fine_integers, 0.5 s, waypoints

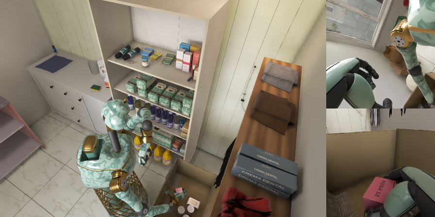R 446 -78 634, -7 71 -70, 99 13 2, 44, tips 12 11 104, 19 67 105, 3 68 106. L 242 -108 1162, 33 -18 -93, 52 86 2, 28, tips 12 -11 91, 13 -68 91, 5 -37 63. Camera 299 -619 2098, 3 69 -72, 100 -4 1
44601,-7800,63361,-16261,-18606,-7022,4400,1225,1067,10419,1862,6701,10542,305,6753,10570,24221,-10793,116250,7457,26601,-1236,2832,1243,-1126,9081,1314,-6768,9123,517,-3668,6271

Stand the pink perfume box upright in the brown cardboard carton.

44623,-7861,62441,-16389,-18561,-6977,2944,1626,3566,9919,1762,5101,10242,335,5940,10412,24124,-10803,116263,7459,26600,-1237,2844,1220,-1109,9116,1315,-6784,9127,515,-3698,6268
